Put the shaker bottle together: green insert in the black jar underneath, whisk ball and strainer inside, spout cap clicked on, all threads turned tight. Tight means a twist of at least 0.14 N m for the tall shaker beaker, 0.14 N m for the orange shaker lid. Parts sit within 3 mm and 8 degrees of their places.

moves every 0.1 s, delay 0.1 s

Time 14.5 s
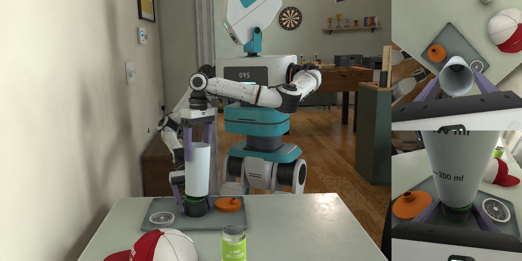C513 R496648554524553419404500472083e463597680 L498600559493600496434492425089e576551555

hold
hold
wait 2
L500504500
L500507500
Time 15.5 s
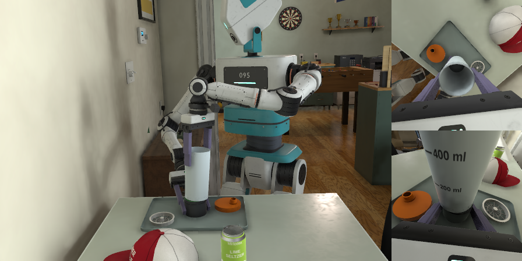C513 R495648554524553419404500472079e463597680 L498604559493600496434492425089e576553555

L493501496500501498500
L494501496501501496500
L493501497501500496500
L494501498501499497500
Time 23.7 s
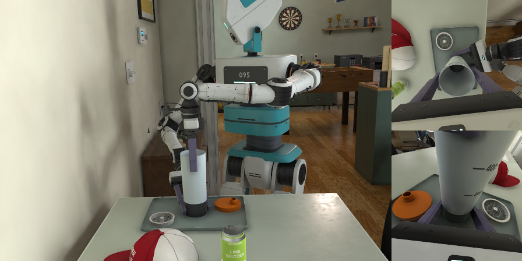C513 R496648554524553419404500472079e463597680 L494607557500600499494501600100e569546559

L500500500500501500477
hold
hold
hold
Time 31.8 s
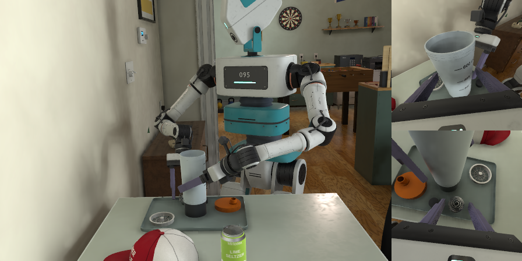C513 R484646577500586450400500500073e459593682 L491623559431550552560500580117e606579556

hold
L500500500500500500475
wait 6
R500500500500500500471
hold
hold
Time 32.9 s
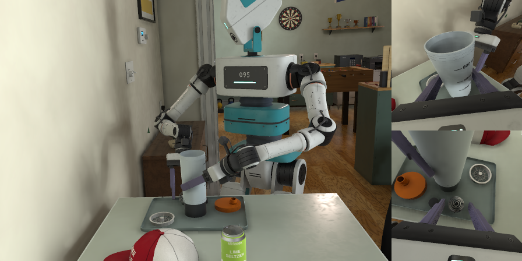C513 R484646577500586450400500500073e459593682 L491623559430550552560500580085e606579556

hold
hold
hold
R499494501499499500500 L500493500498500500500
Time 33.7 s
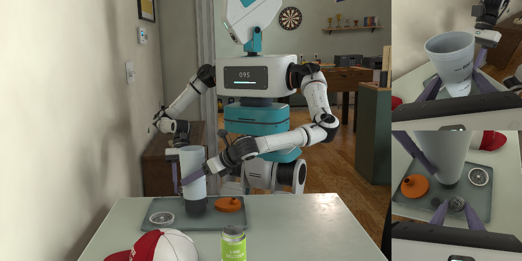C513 R483638579503584446400501496048e456590686 L491618558431556546559506580085e608575553

R494454522485489496500 L503506492466499488500
R494452520485489497500 L504508491467500487500
R496450516484489497500 L504508491467500485500
R502453504484489497500 L504506492472500486500
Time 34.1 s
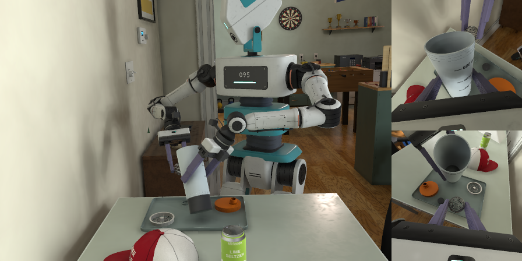C513 R480618588517570431402503480048e449576707 L492620555442581509561536571085e606561547

R509462487484490497500 L503503493479500489500
R511476477486492498500 L502502494487500492500
R510492478492496499500 L501501497493500495500
R507502485497499499500 L501500499496500498500
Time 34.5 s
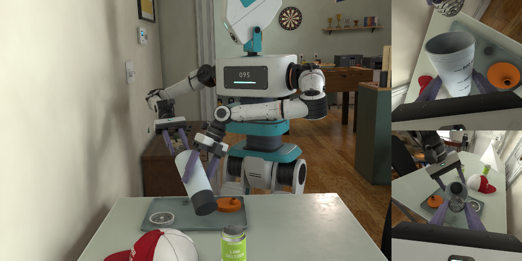C513 R483602585530552420406500465048e447569712 L494622552457588480568546557085e595555548

R504504491
R501503496
hold
hold
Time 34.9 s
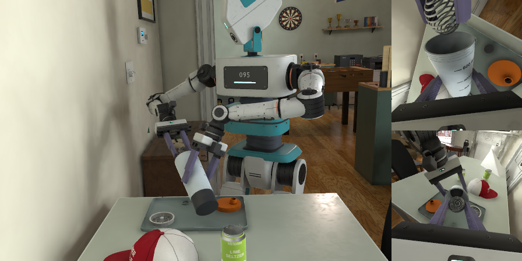C513 R485603580531550419407500464048e448574708 L494622552459588477569547555085e594555548

hold
R504503492
R507507485501500501500
R508510482
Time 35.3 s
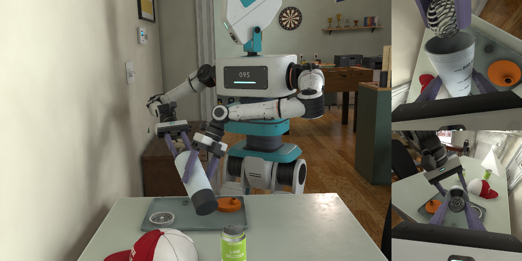C513 R486604578531550419407500464048e448575707 L494622552459588477569547555085e594555548

R507511483
R506510484
R505509486
R503506490
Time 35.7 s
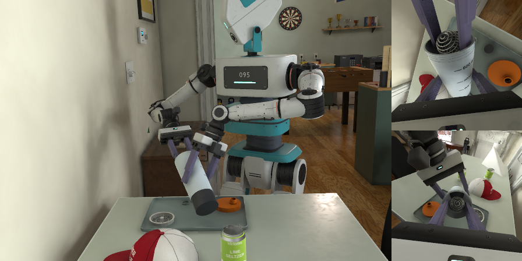C513 R489608571531551420407500464048e451582698 L494622552459588477569547555085e594555548

R502504495500500500510
R501502498500500500506
hold
hold
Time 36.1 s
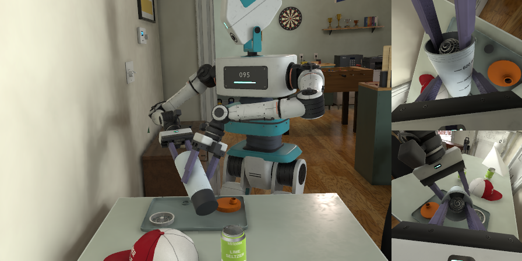C513 R490610568531551420407500464054e452584695 L494622552459588477569547555085e594555548

hold
hold
hold
hold
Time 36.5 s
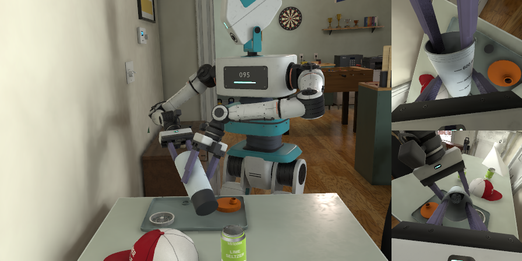C513 R490610568531551420407500464054e452584695 L494622552459588477569547555085e594555548

R496493511e494490511
R491486522e490480522
R482482529e488471530
R474483531502500500496 L500499500501500500500
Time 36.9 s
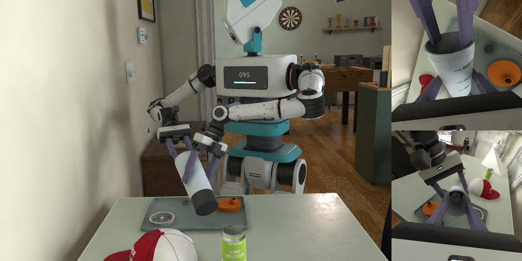C513 R487606575531551420407500464054e450580700 L494622552459588477569547556085e594555548

R463490522505500502500 L499499502509500505500
R457499506507500503492 L497498505518500510500
R462511485509500503500 L497497507526499514500
R474519468509499503497 L496495508532499516500
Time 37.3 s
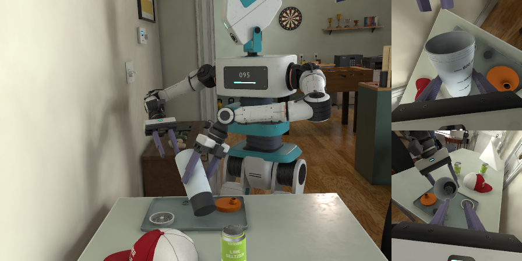C513 R471603581529558424406500465046e445568709 L493622554450587494565541564085e599557547

R486523459509500503500 L496494508534500515500
R494524456508501504496 L497493508535501513500
R499524455508501504500 L497494508533502511500
R500525455508500504497 L498497507529502509500
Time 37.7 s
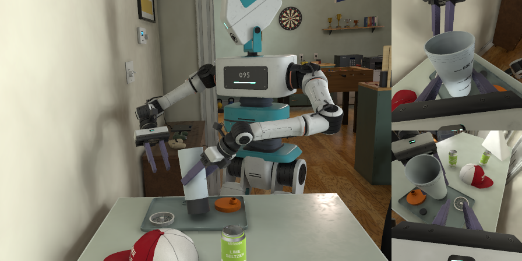C513 R465613563527568432407501464039e446576687 L492620557434566536559516579085e609568549

R501528456508500504500 L499503505519502505500
R501531460507501504497 L499508502509501502500
R500536470507501504500 L500508501
R500539481507501504500 L500506501
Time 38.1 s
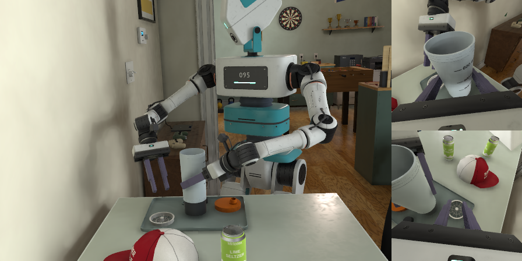C513 R466626545524577441407501463033e452578663 L491622559431551552560500580085e606577554

R500533491505501503500 L500504500500500500500
R500523497503501502500
R499514500
R500508500501500501500
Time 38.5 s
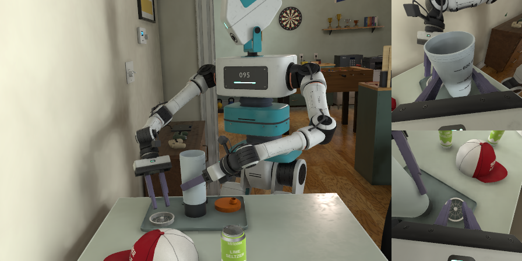C513 R466638542521582446407500464033e458579653 L491623559431551552560500580085e605578555

R500504500
hold
hold
R500509501
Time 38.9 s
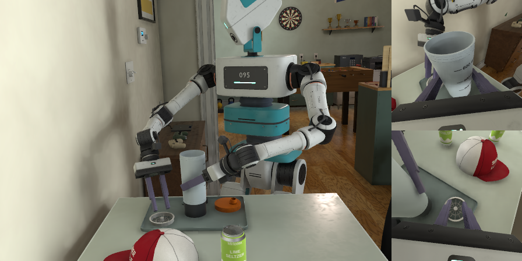C513 R466640542521582447407500464033e459579652 L491623559431551552560500580085e605578555

R500518501
R500519501
R500514500
R500509500
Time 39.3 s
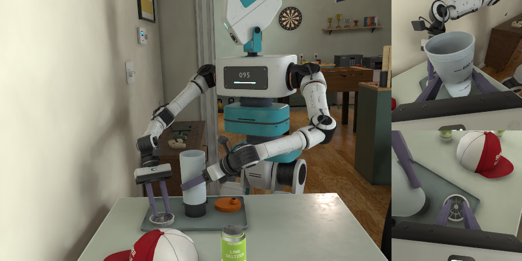C513 R465646542521582447407500464033e460581652 L491623559431551552560500580085e605578555

R500505500
hold
R500501500
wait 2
R500500500500500500466
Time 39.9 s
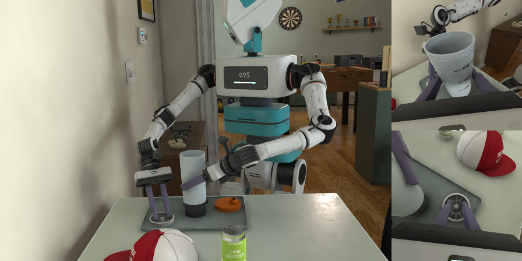C513 R465648542521582447407500464033e461582652 L491623559431551552560500580085e605578555

hold
hold
hold
hold
hold
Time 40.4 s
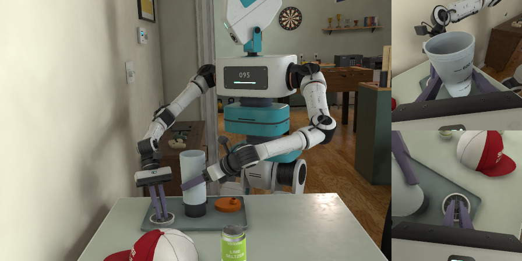C513 R465648542521582447407500464012e461582652 L491623559431551552560500580085e605578555

R500497500
R500487500500501500500
R498474500500502500500
R496461499500505500500
R494453498500508500500
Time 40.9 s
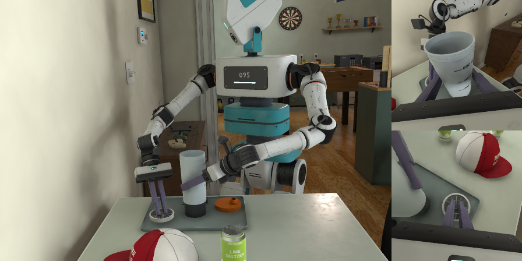C513 R465642542520582446406500465012e459580653 L491623559431551552560500580085e605578555

R493449498500510500500
R492449498500510500500
R492449498499510500500
R492449498499511500500
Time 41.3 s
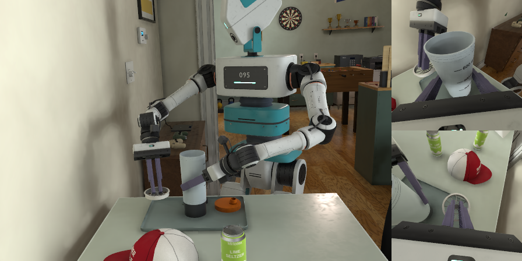C513 R462621541512582444402499479012e454573654 L491623559431551552560500580085e605578555

R493449498499511500500
R496449499499511500500
R504451503498512500500
R514455506497514500500
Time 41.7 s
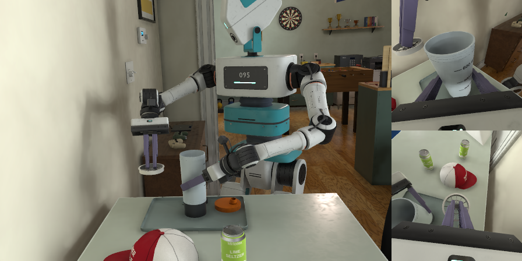C513 R459598541502581441400499496012e451564652 L491623559431551552560500580085e605578555

R526467511497515499500
R538480514497514499500
R544493516497512500500e509508490
R546501517498511499500
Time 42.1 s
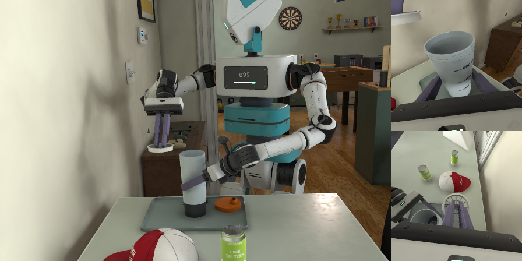C513 R470583545489578438402500517012e451561651 L491623559431551552560500580085e605578555

R545504517498510499500
R541505515498509499500
R529507510498506499500
R516510506499503500500
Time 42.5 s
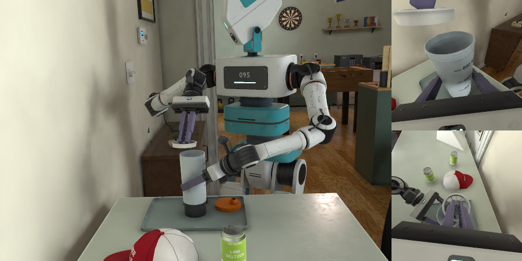C513 R491584553480575437406502533012e457566644 L491623559431551552560500580085e605578555

R506510503
R502507500
R500503499
hold
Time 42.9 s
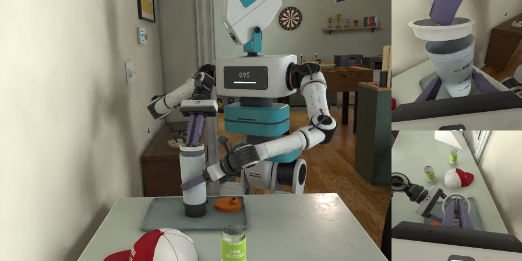C513 R493587554478575437406502535012e458568644 L491623559431551552560500580085e605578555

hold
R499503500
R499507500
R500508500
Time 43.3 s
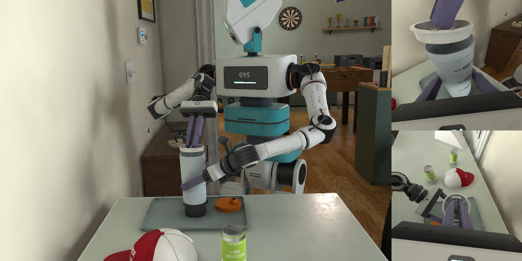C513 R493589554478575437406502535012e458568644 L491623559431551552560500580085e605578555

R500506500
R500503503
R501502506500500499500
R501502504503500499500
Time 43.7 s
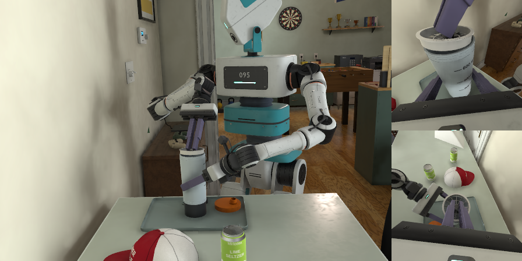C513 R493591555479575437406503535012e458570646 L491623559431551552560500580085e605578555

R500503501507500499500
R500503499508500499500
R500504500507500499500
R499506499505500499500
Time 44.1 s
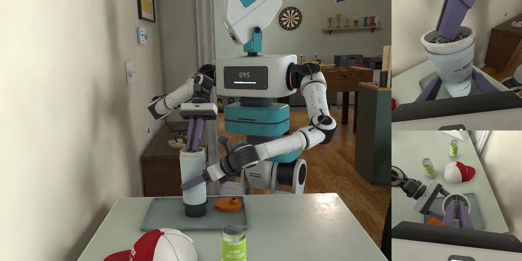C513 R493592555480581444406501535012e459568643 L491623559431551552560500580085e605578555

R500508499
R500505499500500500500
hold
R500500500
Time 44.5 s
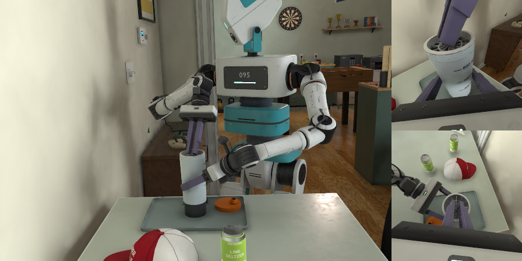C513 R493594555480582447406500535012e460568642 L491623559431551552560500580085e605578555

hold
R500500500500500500517 L500500500500500500533
hold
hold
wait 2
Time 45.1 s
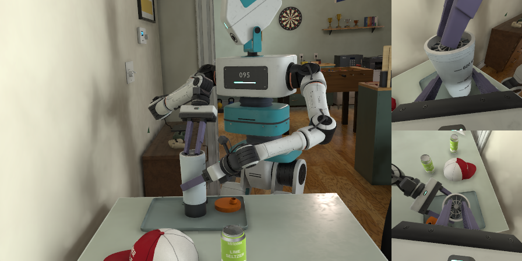C513 R493594555480582447406500535029e460568642 L491623559431551552560500580108e605578555

hold
R501498500500499500503 L501499499
R504488501501497502500 L509493494
R511478503504492505512e498473488 L517486487500498499496
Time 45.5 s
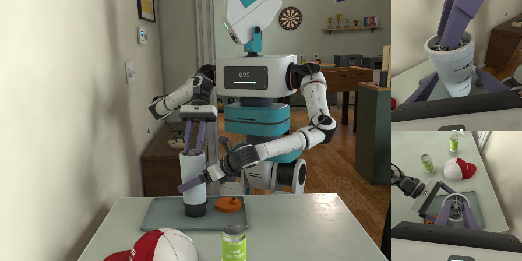C513 R493594555481582447406500534032e460568642 L491623559431551552560500580118e606578555

R530483507511478511500e504465480 L525480479500492494500
R545495512517464517513e512465475 L530476473500485488491
R549505513519456518500e516471476 L531475466499477484500
R544512513519454517514e520481478 L529477462499472483486
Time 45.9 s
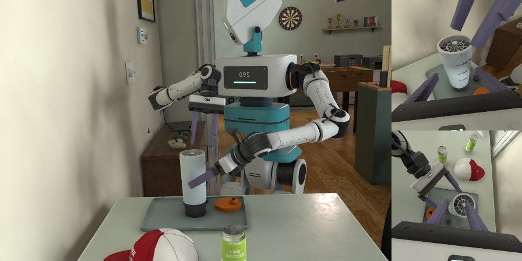C513 R505588558483587453402482502058e462555634 L501615550430557543549495587117e618570550

R534522511519453515500 L528478459500469484500
R525532509518452513513 L528480457499468485495
R516541506517451511500 L529480457498467488500
R510548505516450509513 L529479457498466490495
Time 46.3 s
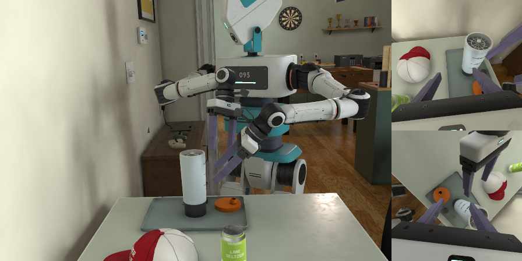C513 R521597563489595469433470432085e469550627 L514605532434574510504490599098e631555547

R506553504515450506500 L529479458498466492500
R502555504514450504512 L527481461497469494500
R501554503513450502500 L521485470497476497500
R501550503511453500505 L514489479497483498497
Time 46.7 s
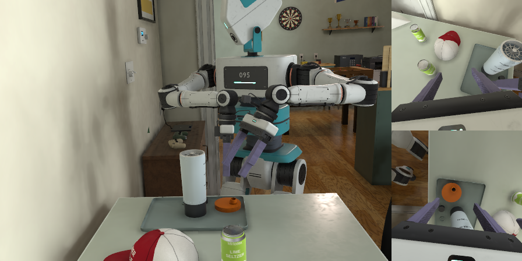C513 R524620565495599487502487401110e472554625 L527596514447581477455497589093e636546547

R501538502508464499500 L508494488498490499500
R501526502505475499500 L504497494499495499500
R500515501503485499500
R500508500501492499500 L500500500500499500500
